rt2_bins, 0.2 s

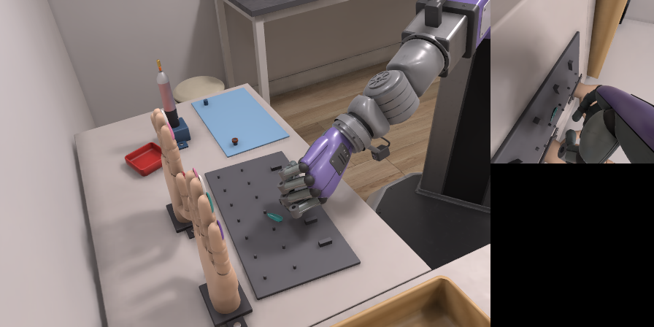R 691 -232 848, 29 -84 -46, 92 37 -9, 2, tips 17 32 103, 18 63 104, 6 35 85, -9 31 77, -18 32 69. Base. Camera 1126 35 1312, -64 -47 -61, -52 85 -11

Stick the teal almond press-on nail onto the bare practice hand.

0 129 127 126 155 132 117 246 128 127 129 128 129 129 128 129 129 128 129 129 128 128 129 128 128 128
